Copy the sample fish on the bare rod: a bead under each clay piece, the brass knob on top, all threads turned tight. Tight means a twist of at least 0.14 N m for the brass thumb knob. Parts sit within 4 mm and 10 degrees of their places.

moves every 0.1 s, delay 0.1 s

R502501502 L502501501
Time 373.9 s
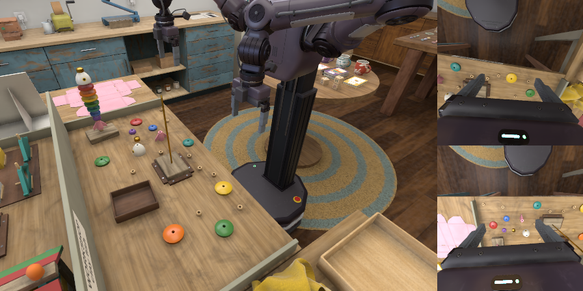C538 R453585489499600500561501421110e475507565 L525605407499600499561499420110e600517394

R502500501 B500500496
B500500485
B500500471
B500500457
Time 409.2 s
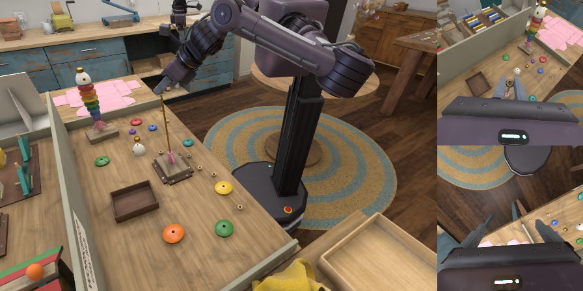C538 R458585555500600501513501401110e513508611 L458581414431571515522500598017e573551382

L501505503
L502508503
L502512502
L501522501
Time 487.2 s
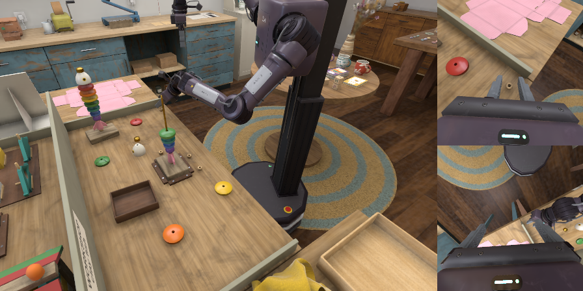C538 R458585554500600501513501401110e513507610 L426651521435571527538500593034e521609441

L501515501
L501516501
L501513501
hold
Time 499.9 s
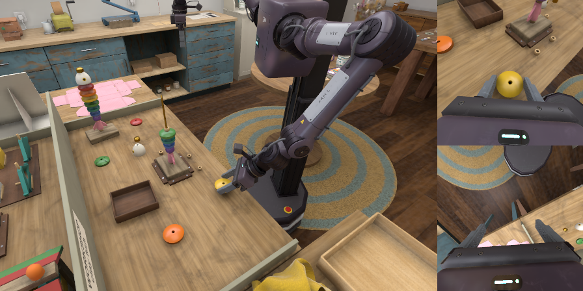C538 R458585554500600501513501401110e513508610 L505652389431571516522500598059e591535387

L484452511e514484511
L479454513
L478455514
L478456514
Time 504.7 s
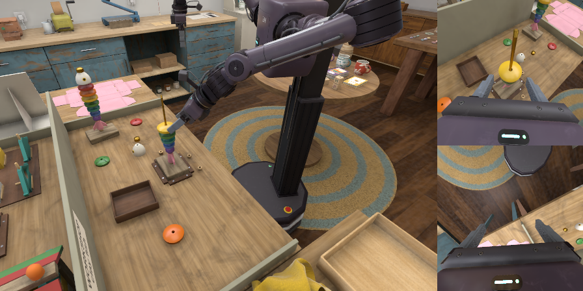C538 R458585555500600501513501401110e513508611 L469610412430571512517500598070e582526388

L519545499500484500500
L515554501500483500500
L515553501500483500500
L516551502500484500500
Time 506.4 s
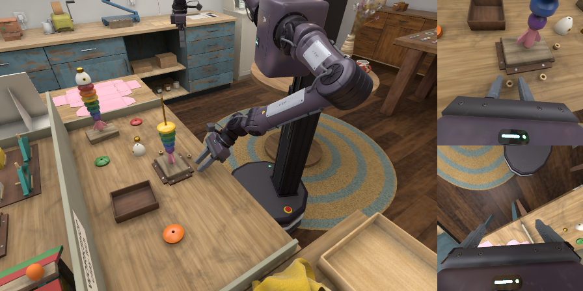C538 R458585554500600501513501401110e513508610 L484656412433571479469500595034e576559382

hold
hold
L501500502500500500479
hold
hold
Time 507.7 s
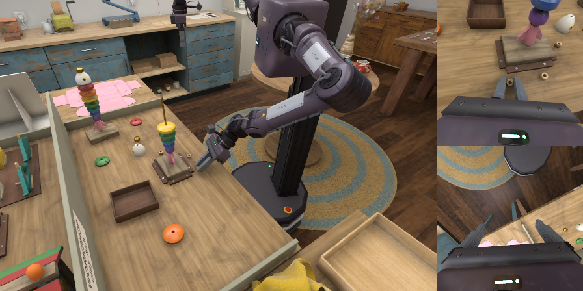C538 R458585554500600501513501401110e513508610 L484657412433570478469500595017e576561382

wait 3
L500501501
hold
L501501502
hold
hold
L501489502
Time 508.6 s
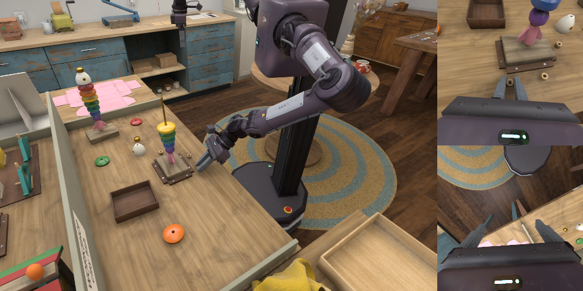C538 R458585554500600501513501401110e513508610 L484657412432570478469500595017e575561382

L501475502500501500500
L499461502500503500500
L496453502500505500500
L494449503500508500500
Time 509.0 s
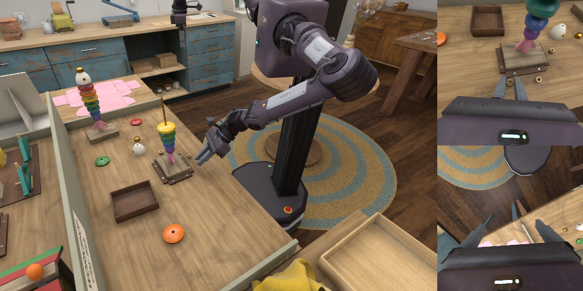C538 R458585554500600501513501401110e513508610 L483647412432570480471500596018e576550382

L492449503500510500500
L491449503500511500500
L491449503500511500500
L491449504500511500500
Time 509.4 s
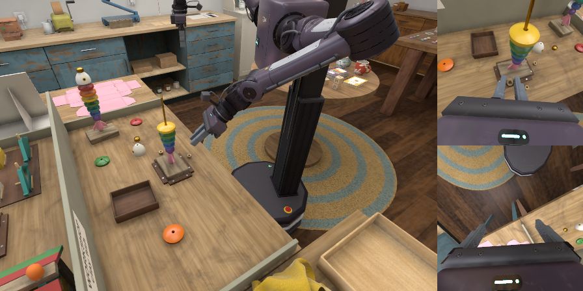C538 R458585554500600501513501401110e513508610 L480624413430570489485500599017e581529387

L491449504500511500500
L490449504500512500500
L490449504500512500500
L490449504500512500500
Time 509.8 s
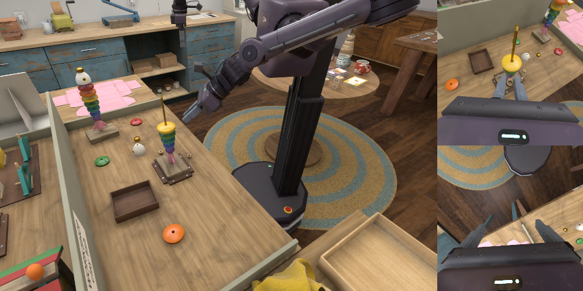C538 R458585554500600501513501401110e513508610 L475602413429570501502500600017e590516395

L488452504500511500500
L478464504500509500500
L469479503500507500500
L469495502501504500500
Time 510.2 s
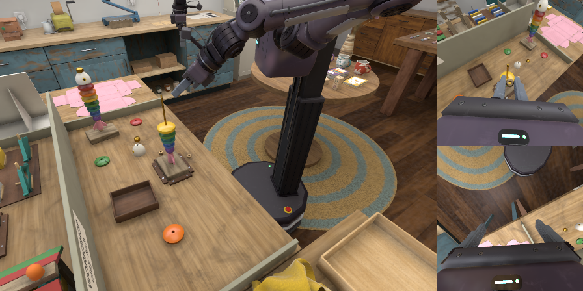C538 R459585555500600501513501401110e513508610 L469581414430571512518501598017e591513397

L476504501
L488504502
hold
hold
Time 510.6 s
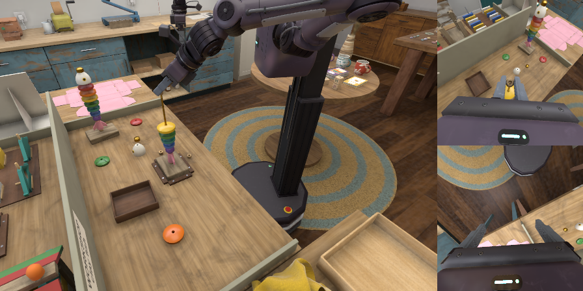C538 R458585554500600501513501401110e513508610 L458581414431571516521499598017e581515393

hold
hold
hold
L501503501
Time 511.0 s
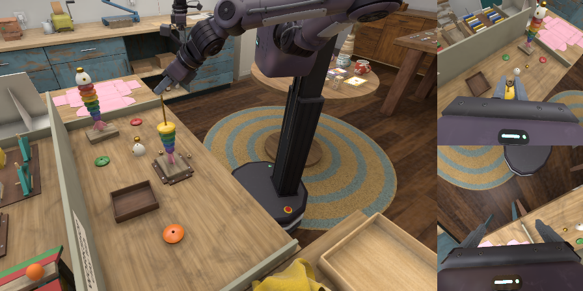C538 R458585555500600501513501401110e513508610 L458581414431571515521500598017e581515393

L503505502
L503508502
L502511502
L501519502
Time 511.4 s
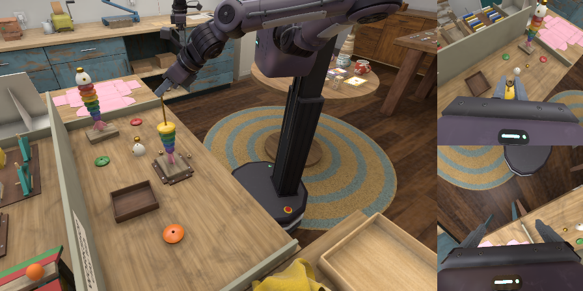C538 R458585554500600501513501401110e513508610 L458583414431571515521500598017e581516393

L501527502
L501535501
L501540501
L501535501e486518490
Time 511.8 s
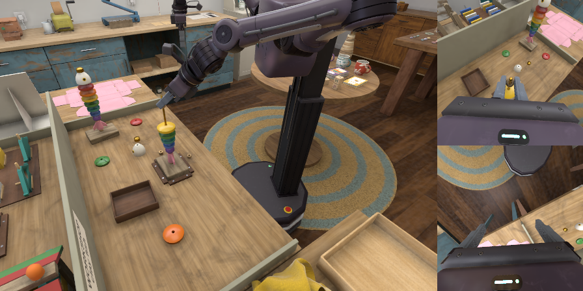C538 R458585554500600501513501401110e513508610 L458595414431571515522500598017e577520390

L502527502
L502518502
L502512502499500500512
hold
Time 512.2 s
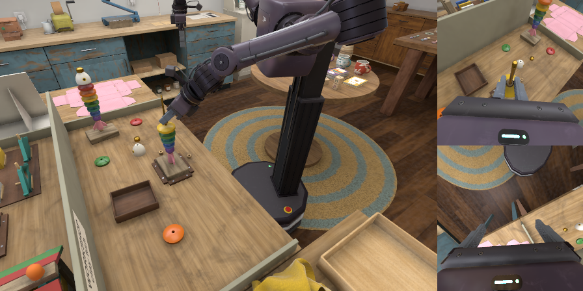C538 R458585554500600501513501401110e513508610 L458607414431571515521500598017e574525387

L501501501500500500500
hold
hold
hold
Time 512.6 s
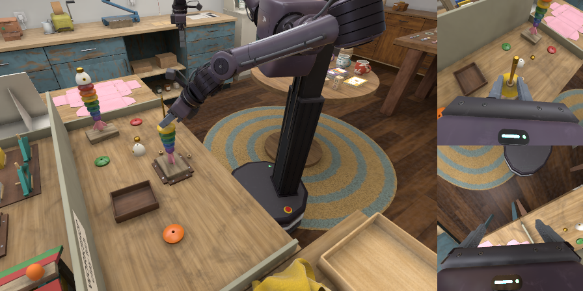C538 R458585554500600501513501401110e513508610 L458609414431571515521500598029e573526387

hold
L502499502
hold
L502499502
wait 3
L513495499
L526490495500500500540
L538487488500500501540
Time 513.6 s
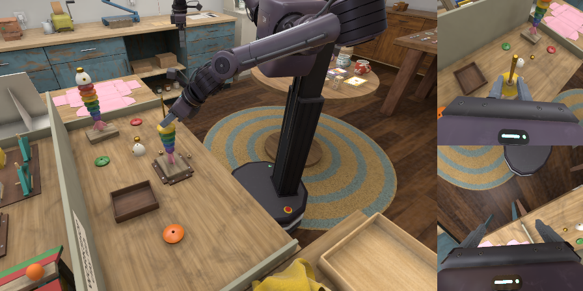C538 R458585554500600501513501401110e513508610 L460608414431571515521500598029e575524388

L542492480500500500540
L528507470500500500540
L510524461500500500540
L499534456500500499533
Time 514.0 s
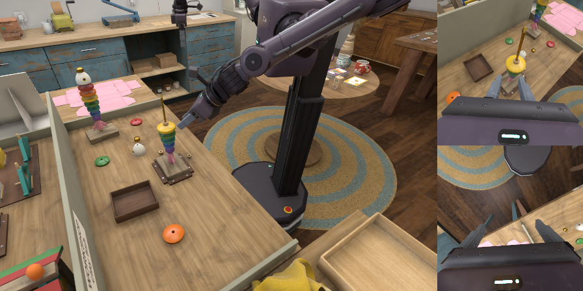C538 R459585555499600500513500401110e513508610 L475605405430570515521500598043e588513396

L496535456
L497533459
L498532460
L497531460499500501500
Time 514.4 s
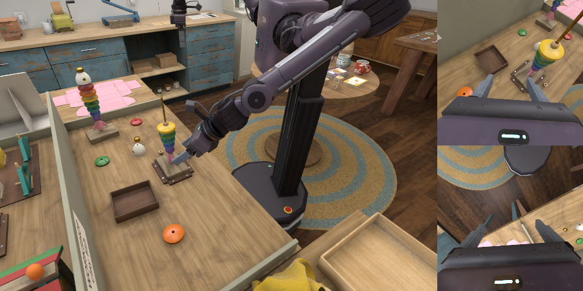C538 R458585554500600501513501401110e513508610 L474620385431571516521499598076e583522389

L497532459
L497533458
L497533459
L498532459499500500500
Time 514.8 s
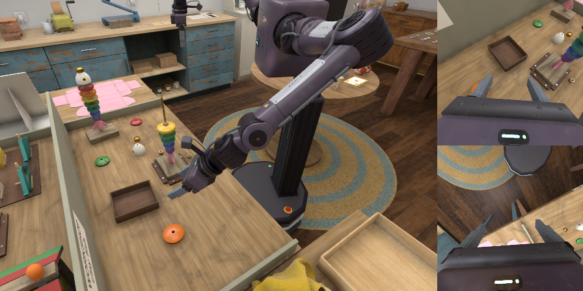C538 R458585554500600501513501401110e513508611 L472635366431570515522500598076e577537384

L500529460
L502524468
L503517481500499499500
L503508493
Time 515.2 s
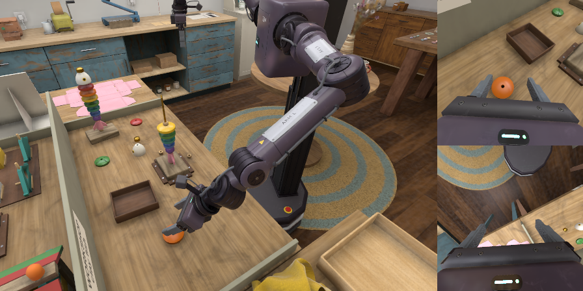C538 R458585554500600501513501401110e513508611 L470648348431571516522500598076e574559382

hold
hold
hold
hold
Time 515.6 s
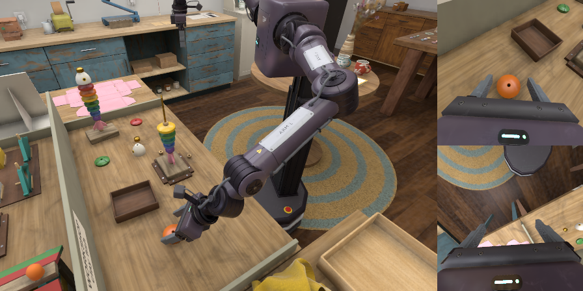C538 R458585554500600501513501401110e513508611 L470651346431571516522499598076e573564382

hold
hold
L506498502
hold
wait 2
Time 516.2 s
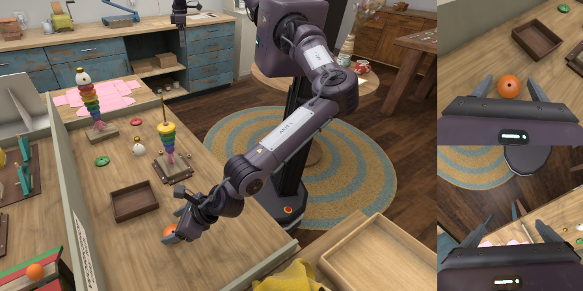C538 R458585554500600501513501401110e513508611 L470651345431571516522500598076e573564382

L505506502
L505513502
L505515504
L505511503
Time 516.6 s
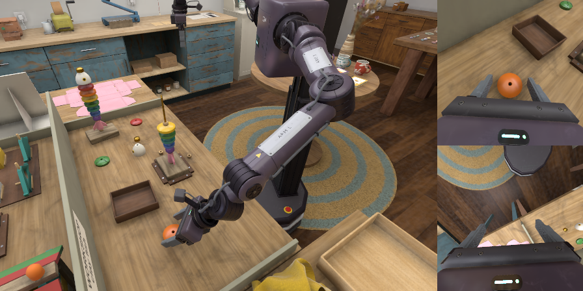C538 R458585554500600501513501401110e513508611 L470654345431571516522500598076e572567383

L505506504
hold
hold
L505498502500500500478
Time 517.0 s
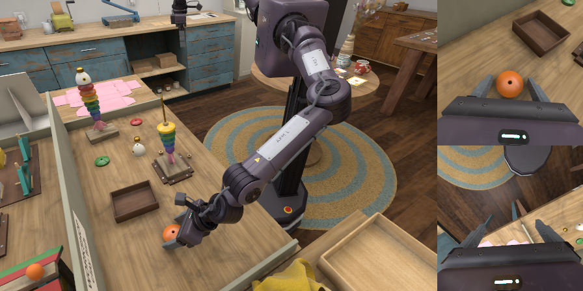C538 R458585554500600501513501401110e513508611 L470657345431571516522500598076e571569383

hold
L505499503
hold
hold
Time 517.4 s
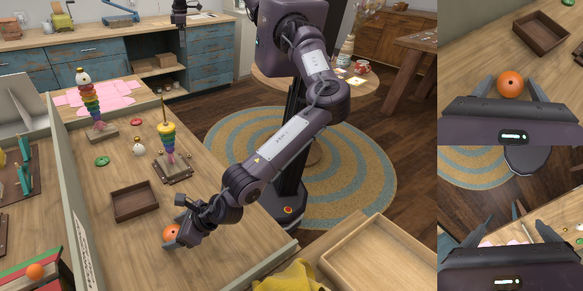C538 R458585554500600501513501401110e513508611 L470657345432571516522499598069e570570383

hold
hold
hold
L506486503499499501494
L506473504
